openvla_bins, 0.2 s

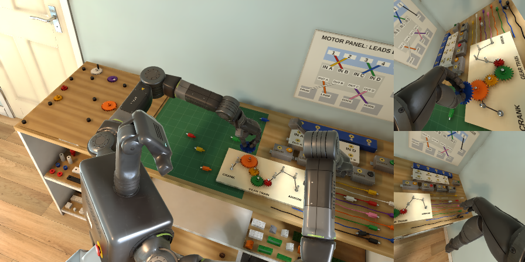R 362 125 922, -4 69 72, 87 -33 37, 96, tips 15 -12 123, 21 106 124, 4 106 125, -13 107 122, -28 104 102. L 209 53 1295, -4 69 72, -98 10 -15, 9, tips 15 -34 124, 23 -58 125, 6 -59 125, -10 -42 56, -22 -42 51. Base. Camera 1058, 4 -69 -72

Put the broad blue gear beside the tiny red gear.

128 128 128 128 128 128 255 128 128 128 128 128 128 128 128 128 128 128 128 128 128 128 157 148 110 128 137 139 0 128 128 128 128 128 128 128 128 128 128 128 128 128 128 128 128 128 128
